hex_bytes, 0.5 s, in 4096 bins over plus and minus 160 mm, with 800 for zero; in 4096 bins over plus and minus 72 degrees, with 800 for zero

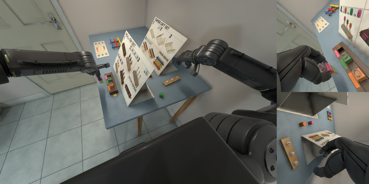R 263 349 436, 40 84 36, -68 0 73, 36, tips 13 15 104, 20 64 105, 5 63 105, -9 34 55, -18 33 50. L -245 416 406, 0 100 -1, 45 -1 -89, 19, tips 13 -22 104, 20 -54 105, 5 -54 105, -9 -35 47, -18 -35 42. Base. Camera 539, 0 82 58, 100 0 0

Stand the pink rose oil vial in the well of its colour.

7FE7FD8038008008008ED800800800800800800800800800800800800800800800A8755296880380187FF0B800800800800800800800800800800800800800800800800800800
